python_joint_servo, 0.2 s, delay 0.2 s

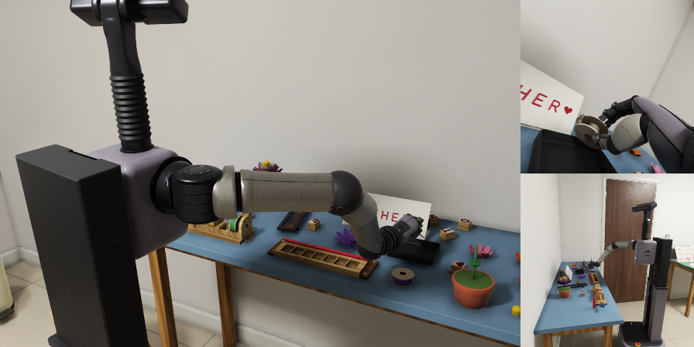R joints 89 45 37 72 -31 52 -5, 671 -328 77, 77 4 -63, 60 -37 71, 17, tips 13 24 104, 20 54 105, 5 54 105, -9 36 47. Torso joints 790. Base. Camera -520 -859 740, 69 63 -35, 66 -75 -5
arm.servo_j([1.547, 0.782, 0.654, 1.259, -0.549, 0.908, -0.084])
arm.gripper.move(0.017)
arm.move_thumb(0.013, 0.024, 0.104)
arm.move_index(0.020, 0.054, 0.105)
arm.move_middle(0.005, 0.054, 0.105)
arm.move_ring(-0.009, 0.036, 0.047)
torso.move(0.790)
base.move(0.000, 0.000, 0.000)

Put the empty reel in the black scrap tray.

arm.servo_j([1.463, 0.740, 0.669, 1.174, -0.567, 0.912, -0.031])
arm.gripper.move(0.003)
arm.move_thumb(0.014, 0.030, 0.103)
arm.move_index(0.020, 0.050, 0.105)
arm.move_middle(0.005, 0.050, 0.105)
arm.move_ring(-0.009, 0.037, 0.047)
